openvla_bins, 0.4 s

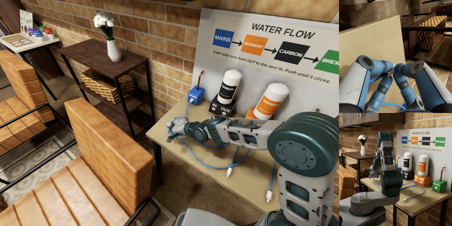R 8 73 761, -48 2 87, 26 -95 17, 7, tips 0 -20 156, 11 0 158, 0 7 157, -21 0 157. Base. Camera 656, 0 -70 -72

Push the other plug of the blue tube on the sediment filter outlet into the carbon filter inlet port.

163 101 120 127 167 167 0 128 132 126 122 128 122 128 122 122 134 129 123 128 128 128
